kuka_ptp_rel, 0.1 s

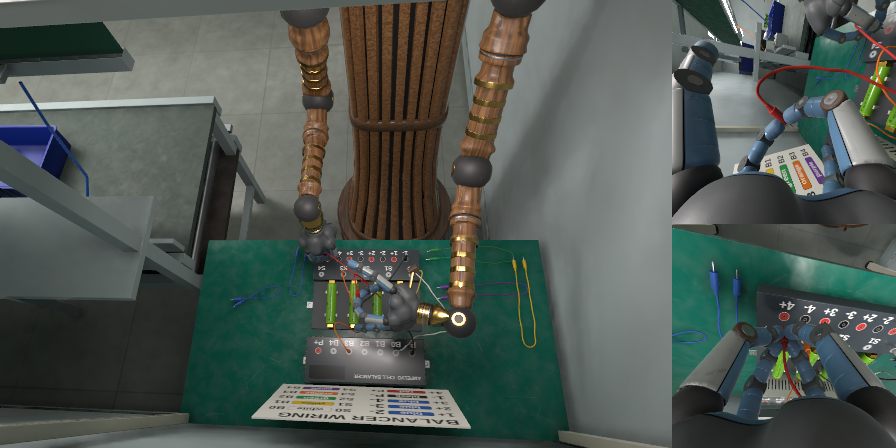R joints -15 -16 17 113 8 -88 -56, 469 -261 95, 17 7 -98, 55 82 15, 6, tips 0 -13 178, 14 0 179, 1 13 178, -12 0 178. L joints -13 30 7 60 74 -98 -35, 674 -134 326, -25 -94 -22, -78 33 -53, 4, tips 0 12 161, 116 0 177, 0 -12 161, -116 0 176. Torso joints 623. Base. Camera 934 -63 1466, -39 -11 -92, -4 99 -10

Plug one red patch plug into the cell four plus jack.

R: GRIP(0.0)
L: GRIP(0.0)
